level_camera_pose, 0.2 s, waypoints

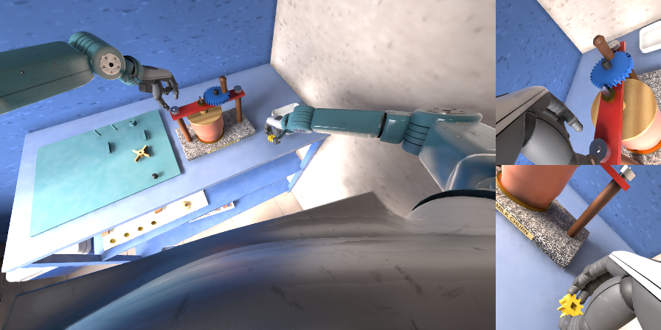R 101 577 444, 0 100 0, -46 0 89, 26, tips 15 26 124, 24 66 126, 6 67 125. L -253 396 455, 0 100 1, -35 1 -94, 23, tips 15 -20 124, 15 -73 125, 6 -43 74. Base. Camera 625, 0 88 47, 100 0 0
R525644361500600500454500589026t500500500i500500500m500500500 L437599364500600501465501406023t500500500i500500500m500500500 B500500500

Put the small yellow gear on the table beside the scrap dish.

R527651362500600500455500589011t501511497i499493498m500495498 L437599364500600501465501406024t500501500m500500499
